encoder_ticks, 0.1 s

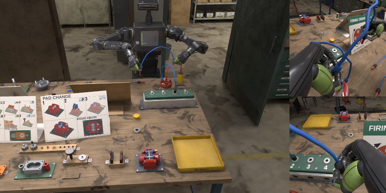R joints 86 50 -81 109 60 -53 94, 558 -101 258, 13 63 -76, 98 -22 -2, 7, tips 16 30 107, 18 59 109, 7 45 63, -10 43 56, -22 42 51. L joints 59 53 -40 98 107 -66 25, 489 150 284, -31 -68 -66, -91 42 -1, 4, tips 15 -33 107, 18 -59 108, 6 -45 63, -10 -43 56, -22 -42 51. Torso joints 468. Base. Camera 2210 -194 1106, -83 6 -55, 7 100 0
3028,2622,1131,3292,2731,1445,3117,7,16,30,107,18,59,109,7,45,63,-10,43,56,-22,42,51,2714,2650,1593,3161,3262,1293,2337,4,15,-33,107,18,-59,108,6,-45,63,-10,-43,56,-22,-42,51,468,0,0,2048

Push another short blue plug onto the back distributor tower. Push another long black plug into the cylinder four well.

3015,2539,1117,3178,2710,1460,3100,0,17,38,103,21,45,99,7,45,63,-10,43,56,-21,41,51,2694,2619,1583,3055,3281,1266,2200,0,15,-38,103,20,-50,103,6,-44,63,-10,-43,55,-21,-41,51,467,0,0,2048
